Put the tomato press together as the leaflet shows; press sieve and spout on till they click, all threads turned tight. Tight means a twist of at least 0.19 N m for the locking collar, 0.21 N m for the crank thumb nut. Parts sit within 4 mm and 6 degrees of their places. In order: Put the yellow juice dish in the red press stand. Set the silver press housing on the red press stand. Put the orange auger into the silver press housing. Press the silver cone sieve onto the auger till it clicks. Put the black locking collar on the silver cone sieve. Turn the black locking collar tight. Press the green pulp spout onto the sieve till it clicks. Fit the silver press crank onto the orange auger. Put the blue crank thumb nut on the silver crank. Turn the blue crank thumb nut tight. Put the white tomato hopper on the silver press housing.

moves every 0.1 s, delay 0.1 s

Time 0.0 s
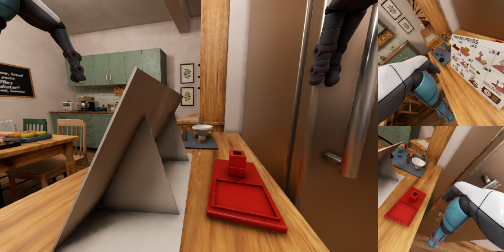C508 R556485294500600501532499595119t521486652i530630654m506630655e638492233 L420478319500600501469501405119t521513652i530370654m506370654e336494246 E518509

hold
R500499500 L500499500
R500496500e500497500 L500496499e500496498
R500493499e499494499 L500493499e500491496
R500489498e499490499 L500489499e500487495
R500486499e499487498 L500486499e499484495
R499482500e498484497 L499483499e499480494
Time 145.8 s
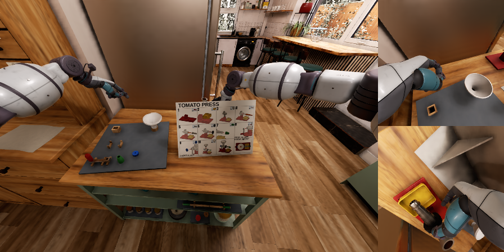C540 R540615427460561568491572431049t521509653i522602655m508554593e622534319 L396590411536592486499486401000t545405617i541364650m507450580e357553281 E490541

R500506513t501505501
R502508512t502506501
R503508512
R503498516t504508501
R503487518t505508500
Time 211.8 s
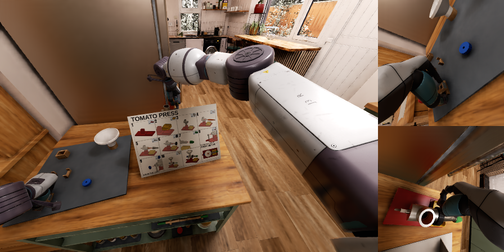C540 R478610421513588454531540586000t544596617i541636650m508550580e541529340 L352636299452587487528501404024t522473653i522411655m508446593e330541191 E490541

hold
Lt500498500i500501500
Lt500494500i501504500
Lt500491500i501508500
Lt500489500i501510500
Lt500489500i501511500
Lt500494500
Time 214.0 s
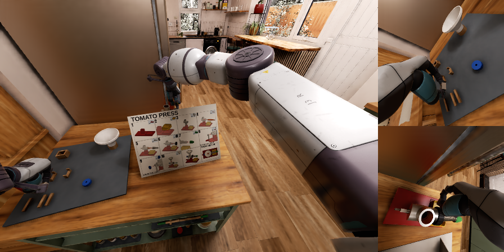C540 R478610421513588454531540586000t544596617i541636650m508550580e541529340 L357617306461591489527500404003t519457651i529424655m509445578e330537188 E490541

L518460530502502488500t511461481i503541478
L520463532502502487500
L520465534502501487500
L522468536503501486500t512460481i507540479e498509530
L523471537503502486500
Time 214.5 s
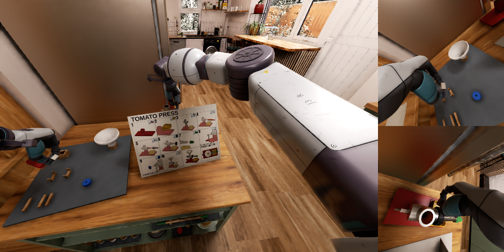C540 R478610421513588454531540586000t544596617i541636650m508550580e541529340 L368596323483598493524497403004t519458652i525424654m509444578e329541197 E490541

L525471542503502485500
L525475542503501485500
L525482541503501486500
L526485542503502486500
L527489542503502485500
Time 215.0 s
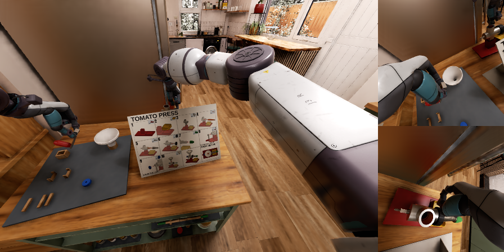C540 R478610421513588454531540586000t544596617i541636650m508550580e541529340 L383584344510599498520496402004t525459652i524424654m509444578e330547216 E490541

L527493543503501485500
L527497543504501485500t504459480e509512535
L528502543504501485500e510513533
L528506543504501485500e512516534
L528510542503501486500
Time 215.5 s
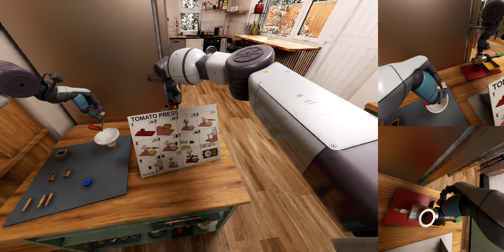C540 R478610421513588454531540586000t544596617i541636650m508550580e541529340 L399581368537593502516496401004t524459652i524424654m509444578e334554237 E490541

L528513541503501486500
L528516541504501485500
L528521539504501485500
L528525537504501486500
L528528536503501486500e521527525
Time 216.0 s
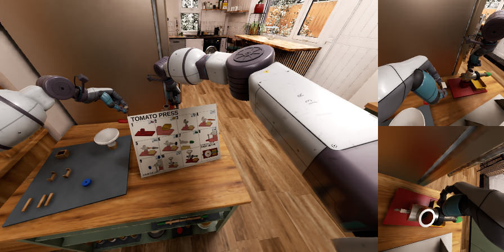C540 R478610421513588454531540586000t544596617i541636650m508550580e541528340 L416589390561579504511497401004t523459652i524424654m509444578e343566255 E490541

L527530535503501487500
L526532533503501487500
L526534530503500487500
L524535526503500488500
L522533523503500490500
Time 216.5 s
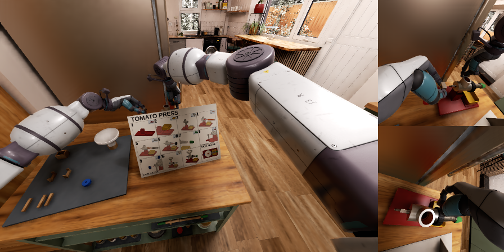C540 R478610421513588454531540586000t544596617i541636650m508550580e541528340 L431604408579562505508498400004t523459652i524424654m509444578e357582268 E490541

L519526517502500492500
L516517511502500495500
L509508505
hold
L500500499500499500500
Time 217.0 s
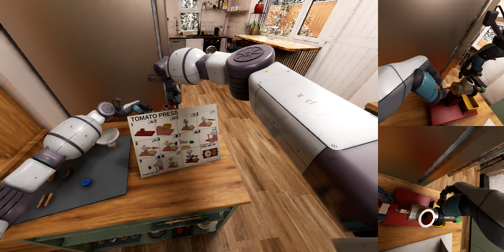C540 R478610421513588454531540586000t544596617i541636650m508550580e541528340 L439613415585553506507501400004t523459652i524424654m509444578e369594274 E490541

hold
L500500500
hold
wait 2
L501499500500501503500e497491503
L502498501500501507500e495486505
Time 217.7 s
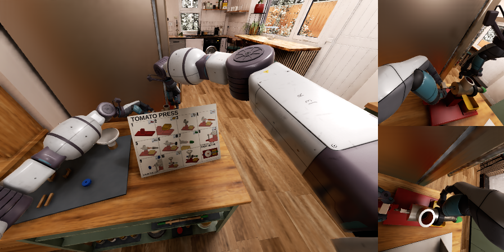C540 R478610421513588454531540586000t544596617i541636650m508550580e541528340 L439613415584553507508501400004t523459652i524424654m509444578e368594274 E490541

L502497501500500509500
L503499500500500509500
L502498500500501509500
L502498500500501509500
L504499500500500506500t504460480
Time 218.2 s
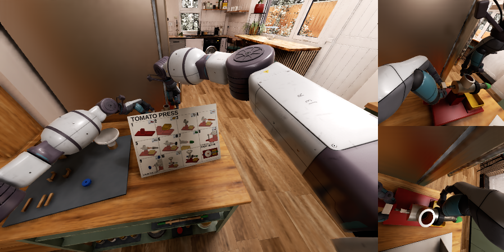C540 R478610421513588454531540586000t544596617i541636650m508550580e541528340 L440613416576565506506502400004t523459652i524424654m509444578e366587277 E490541

L507499500500500503500
L509500501
L509500501
hold
hold
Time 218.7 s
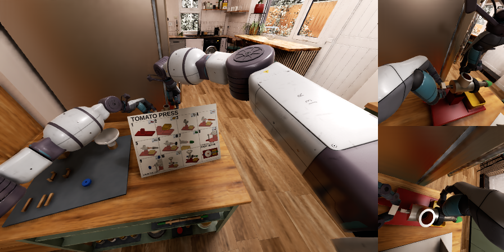C540 R478610421513588454531540586000t544596617i541636650m508550580e541528340 L444613416572569506506502400004t521458652i524424654m509444578e367585278 E490541

hold
hold
hold
hold
L502500500500497501500t508460481
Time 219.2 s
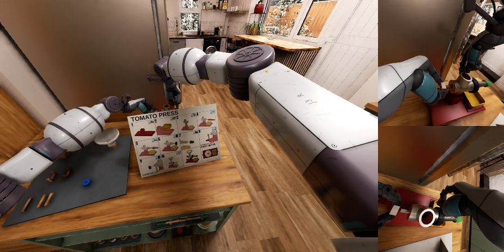C540 R478610421513588454531540586000t544596617i541636650m508550580e541528340 L444613416572569506506502400004t520458652i524424654m509444578e367585279 E490541

L503500499500494501500
L504499499
L504499499500498500500
L504500500
L503500501
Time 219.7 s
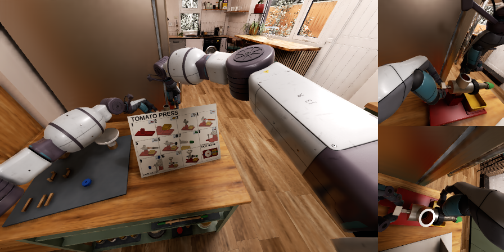C540 R478610421513588454531540586000t544596617i541636650m508550580e541528340 L446613416571570510512502401004t521458652i524424654m509444578e366585278 E490541

L503500500
hold
L500500500
hold
hold
hold
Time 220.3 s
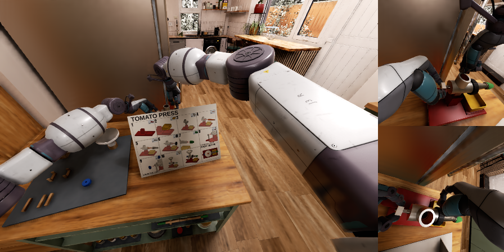C540 R478610421513588454531540586000t544596617i541636650m508550580e541528340 L446613416571570510512502401004t521458652i524424654m509444578e366585278 E490541

L502500500
L504500500e500496502
L504500500t509460481e500496502
hold
hold
hold
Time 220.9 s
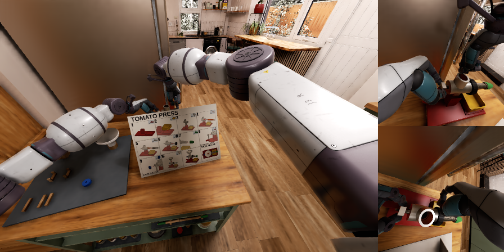C540 R478610421513588454531540586000t544596617i541636650m508550580e541529340 L448614416571570510512502401004t522458652i524424654m509444578e366584279 E490541

hold
hold
L502499500
L503499500
L503499500
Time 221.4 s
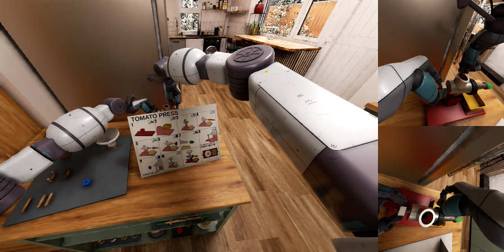C540 R478610421513588454531540586000t544596617i541636650m508550580e541529340 L448613416571570510512502401004t523458652i524424654m509444578e367584279 E490541

hold
hold
hold
L500500500t504478492i504522492
Lt499500500i500501500
Lt500501500i500499500
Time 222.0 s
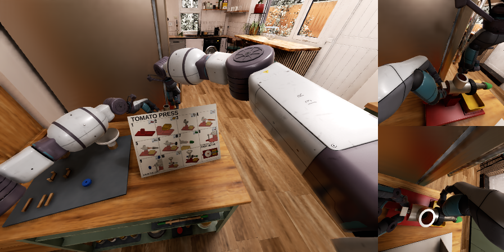C540 R478610421513588454531540586000t544596617i541636650m508550580e541529340 L449613416571570510512502401005t523459652i524423654m509444578e367584279 E490541

hold
Lt501500499i500500499
hold
Lt500504500i499496500m500500501
Lt500510501i499491501m500501506
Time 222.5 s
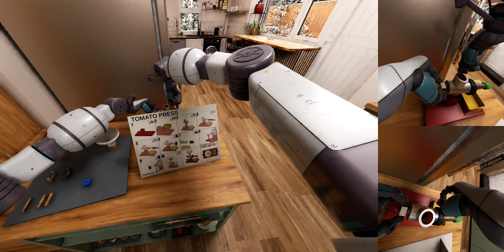C540 R478610421513588454531540586000t544596617i541636650m508550580e541529340 L449613416571570510512502401009t522462652i523421654m509444578e367584279 E490541

Lm500502509
Lt499505501i499496500m500502509
Li500501500m500500503
Lm500500503
Lt500499500i500501500m500500503
Lm500501504
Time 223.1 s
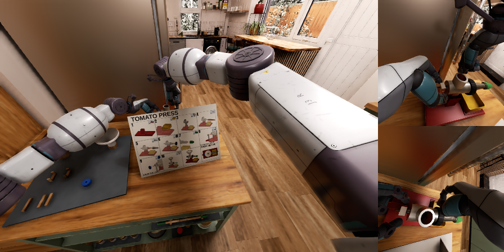C540 R478610421513588454531540586000t544596617i541636650m508550580e541529340 L449613416571570510512502401020t521470653i522414655m509446588e367584279 E490541

Lm500500503
Lm500499502
hold
L495496499t500504500i500496500
L487488497t500507500i499493500
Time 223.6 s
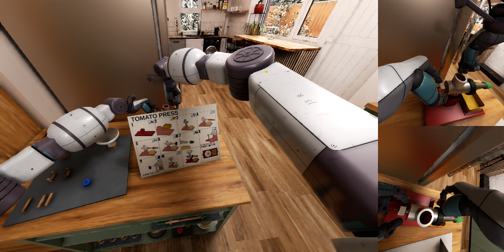C540 R478610421513588454531540586000t544596617i541636650m508550580e541529340 L449613416571570510512502401020t521470653i522414655m509446592e367584279 E490541

L479482489500502502500t500507500
L474481476501505506500
L472485465502507510500
L472490458502508511500
L473494454501509511500e471483466
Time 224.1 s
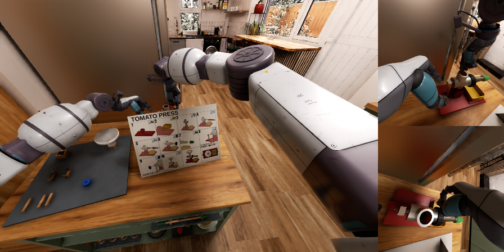C540 R478610421513588454531541586000t544596617i541636650m508550580e541529340 L436605404564577507505505400031t521477653i522407655m509445593e358579271 E490541

L473498454501509511500e473484465
L473500454501509510500e475484464
L473503454501508510500
L473504454501508510500
L473506453500508509500
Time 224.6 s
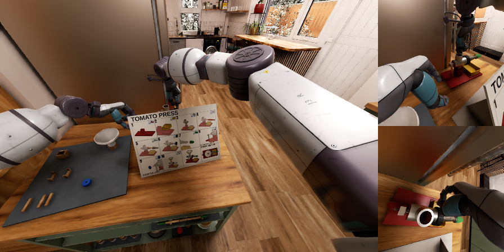C540 R478610421513588454531541586000t544596617i541636650m508550580e541529340 L420605379548588502489508401031t521477653i522407655m509445593e343570251 E490541

L473507454500508509500
L473508454501508509500
L473509454501508509500
L474511454501507510500
L474513455501507510500
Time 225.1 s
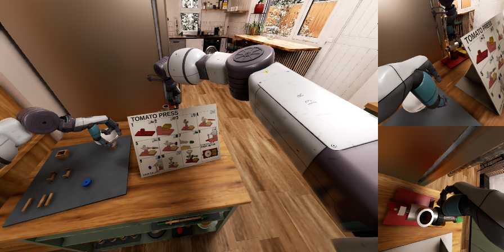C540 R478610421513588454531541586000t544596617i541636650m508550580e541529340 L405610354532595499474508404031t521477653i522407655m509445593e334562228 E490541

L474515455501508509500
L474516456500508509500
L474517456501508510500
L475519457501508510500
L476520459501508510500
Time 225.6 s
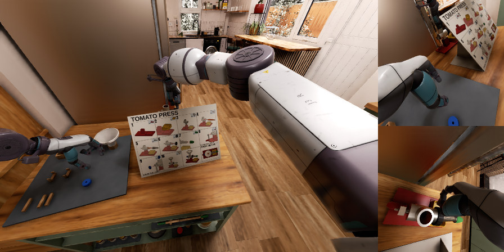C540 R478610421513588454531541586000t544596617i541636650m508550580e541529340 L390619330513599499460505408031t521477653i522407655m509445593e329551206 E490541

L480518465501507509500
L485515474500505507500
L491510484500503505500
L496504494
hold
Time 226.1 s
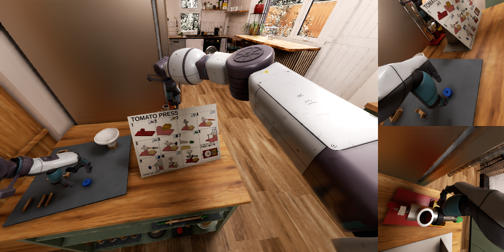C540 R478610421513588454531540586000t544596617i541636650m508550580e541529340 L381626316500600501451501413031t521477653i522407655m509445593e329541192 E490541

hold
hold
hold
L500508500
L499516501
L499520501
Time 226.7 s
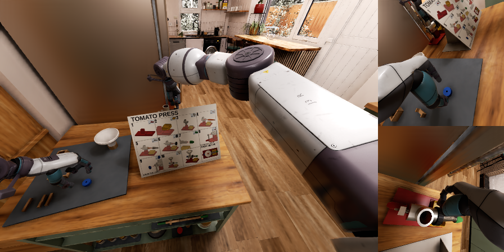C540 R478610421513588454531540586000t544596617i541636650m508550580e541529340 L381627316500600500451500413031t521477653i522407655m509445593e329541192 E490541

L500519500500501500500
L500517500
L500514500
L500508500
hold
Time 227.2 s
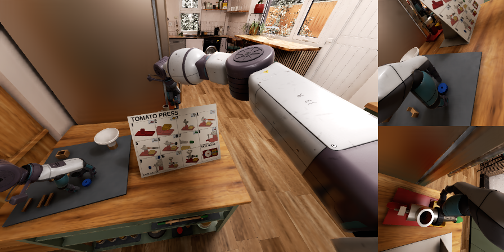C540 R478610421513588454531540586000t544596617i541636650m508550580e541529340 L381637316500600500451500413031t521477653i522407655m509445593e329544195 E490541

hold
Lt500497500i500502500
Lt500494500i501506500
Lt500491500i501509500
Lt500489500i501510500
Lt500489500i501510500
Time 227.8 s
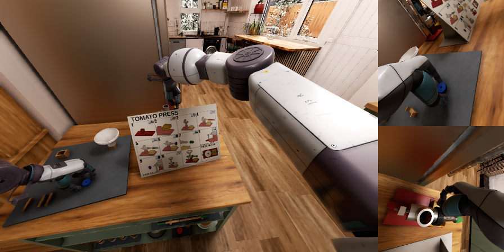C540 R478610421513588454531540586000t544596617i541636650m508550580e541529340 L381638316500600500451500413020t521470653i523414655m509445593e329544195 E490541

Lt500491500i501505500
L500501500t500500499i500503499
Lt500494497i501509497m500500497
Lt501488496i502516495m500501496
L500500500t501485496i502515496m500500496
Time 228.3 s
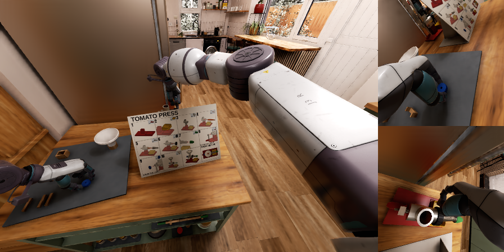C540 R478610421513588454531540586000t544596617i541636650m508550580e541529340 L381638316500600500451500413013t521466653i523419654m509445591e329545195 E490541

Li502515496m500500496
Lt501485496m500500496
Lm500500496
Lm500500496
hold
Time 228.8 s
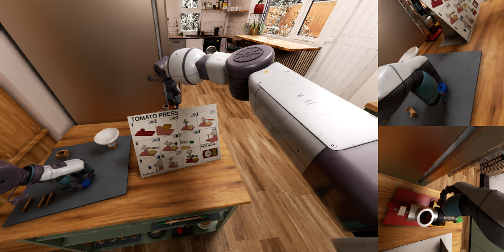C540 R478610421513588454531540586000t544596617i541636650m508550580e541529340 L381638316500600500451500413012t521465653i523420654m509445584e329545195 E490541

L500499500m500500496
L502491501499499498500
L505483502499499495500
L509481504498499490500m500499498
L512484506497498485500
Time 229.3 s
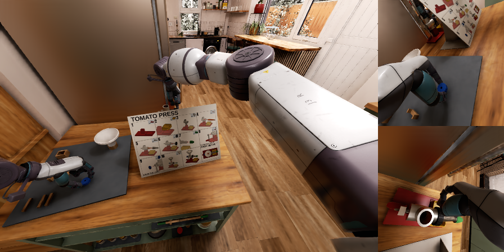C540 R478610421513588454531540586000t544596617i541636650m508550580e541529340 L383633317505600499452502413012t522465652i523420654m509445580e329544195 E490541

L514485509496497483500
L514486511496497482500
L515486513496497482500
L515486514495497483500
L516486516495496483500e500509515
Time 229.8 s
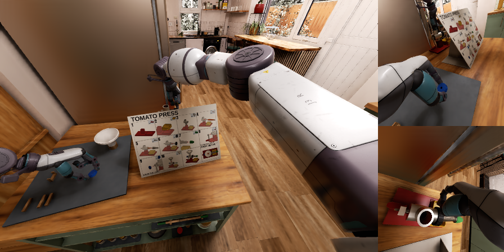C540 R478610421513588454531540586000t544596617i541636650m508550580e541529340 L391625321533594494457509410013t522465652i523420654m509444579e329547198 E490541

L516487519495496483500
L516488522494495484500
L517490523493495484500
L517489525493495484500
L517490527492494485500
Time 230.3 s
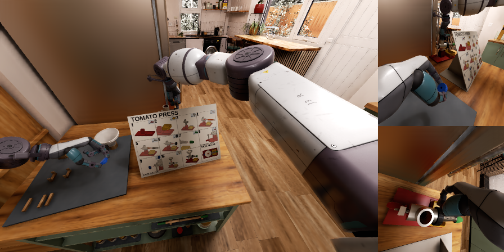C540 R478610421513588454531540586000t544596617i541636650m508550580e541529340 L402617333563577487469510406013t522465652i523420654m509444579e330554208 E490541

L517491529492494485500
L518491531492494486500
L518492533491493487500
L517492534490493487500
L517494535489493488500e509513531
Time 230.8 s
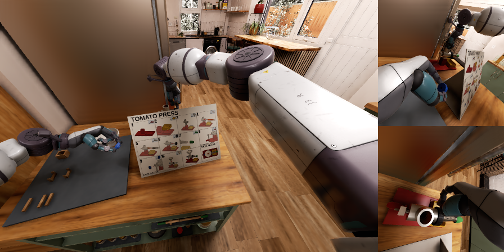C540 R478610421513588454531540586000t544596617i541636650m508550580e541529340 L412611350582555485481501402013t521465652i523420654m509444579e333565222 E490541

L517495536488493489500e509509531
L517495537488492489500
L516496537487492490500
L515498537487492491500
L514498537487493492500
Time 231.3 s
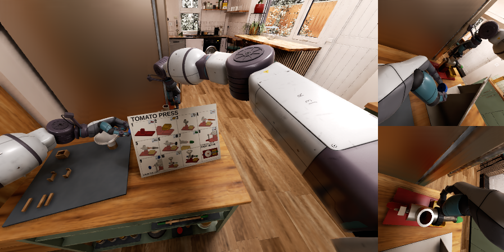C540 R478610421513588454531540586000t544596617i541636650m508550580e541528340 L422607369594532486492480402013t521465652i523420654m509444579e339571240 E490541

L514500536486493493500e513499532
L513501535485493494500
L512501533485493494500
L511503532484493495500
L510503531484493496500
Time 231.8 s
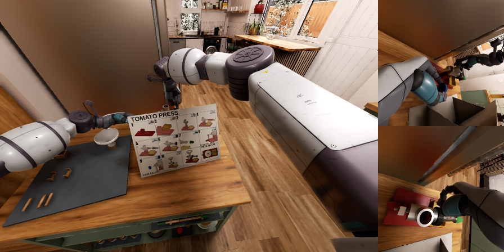C540 R478610421513588454531540586000t544596617i541636650m508550580e541529340 L429607389598516491499454411013t521465652i523420654m509444579e347573258 E490541

L509504529484494496500e514490528
L509505526484494496500
L508505525484494497500
L507507523484494498500
L506507521483495498500
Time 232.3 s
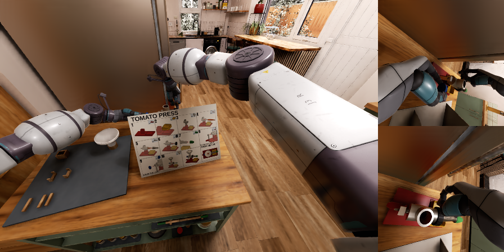C540 R478610421513588454531540586000t544596617i541636650m508550580e541529340 L434609404600506498503429429013t521465652i523420654m509444579e355569273 E490541

L505508518484495498500
L504507516485496498500
L503508513485496498500
L504507512486496498500e513491517
L506506509489497499500e511492514
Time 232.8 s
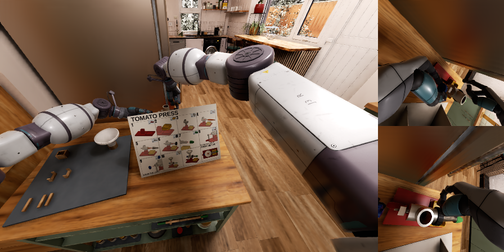C540 R478610421513588454531540586000t544596617i541636650m508550580e541529340 L436613413600502505504412453013t522465652i523420654m509444579e364566284 E490541

L508504506493498500500
L506502503t502485497
hold
hold
hold
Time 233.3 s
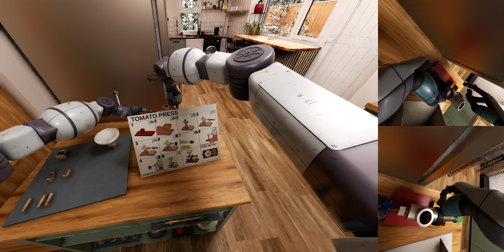C540 R478610421513588454531540586000t544596617i541636650m508550580e541528340 L438614416600502508505408461012t522465653i523420654m509444579e367564289 E490541

hold
hold
L502499500499501500500
L503499499499502501500
L504500499
L504500500
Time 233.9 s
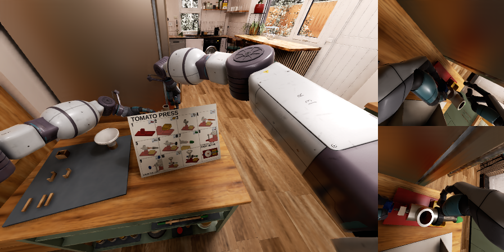C540 R478610421513588454531540586000t544596617i541636650m508550580e541528340 L439614415600503506505408462012t522465653i523420654m509444579e368564289 E490541

L504500500
L503500500
L502500500
hold
hold
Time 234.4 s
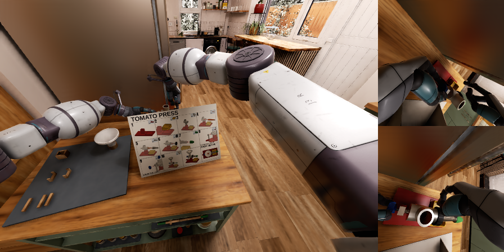C540 R478610421513588454531540586000t544596617i541636650m508550580e541528340 L441614415600503506505408462012t522465653i523420654m509444579e368564290 E490541

hold
hold
L502500500502499500500
L504499500503499500500
L503499499505499500500
L502500500508500500500
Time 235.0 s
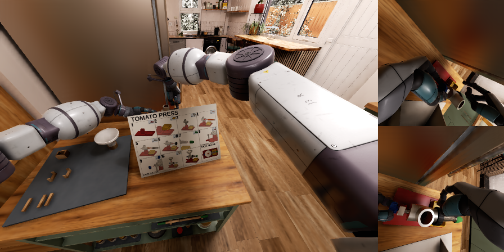C540 R478610421513588454531540586000t544596617i541636650m508550580e541528340 L442614415600503507505409459012t522465653i523420654m509444579e368564289 E490541

L501501500509500501500
L501500500508500501500
L501499500508500500500
L501501500509500500500
L501500500509499500500
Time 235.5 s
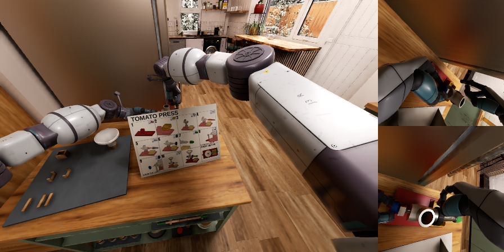C540 R478610421513588454531540586000t544596617i541636650m508550580e541528340 L443614415600503507506417445012t522465653i523420654m509444579e366568286 E490541

L501500500508499500500
L501500500508500500500e498505495
L501500500508500501500t500486496
L501500500505500500500
L500501500502500500500
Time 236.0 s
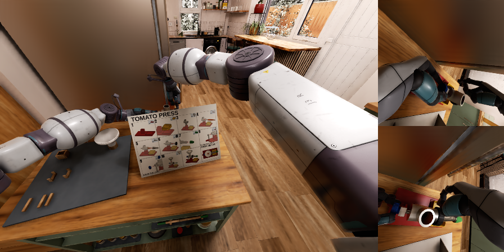C540 R478610421513588454531540586000t544596617i541636650m508550580e541529340 L443614415600503508507426433012t522465653i523420654m509444579e364571283 E490541

L500500500
hold
hold
hold
L500500500503500500500
L501500500506500500500
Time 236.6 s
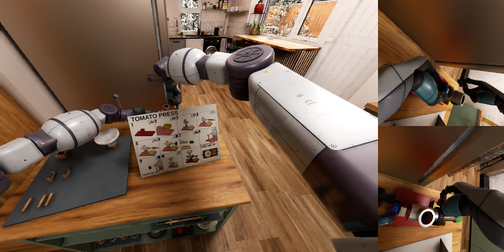C540 R478610421513588454531540586000t544596617i541636650m508550580e541529340 L443614416600503508507427432012t522465653i523420654m509444579e364572283 E490541

L501500500507500500500
L502500500506500500500
L501500500504500500500
hold
L498500500
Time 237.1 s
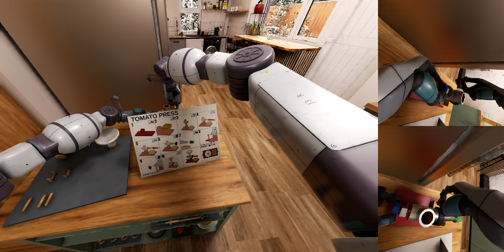C540 R478610421513588454531540586000t544596617i541636650m508550580e541529340 L444614416600502508507434425012t522465653i523420654m509444579e364576281 E490541

L496500500
L494500500
L495500499
L497499499
L498499500
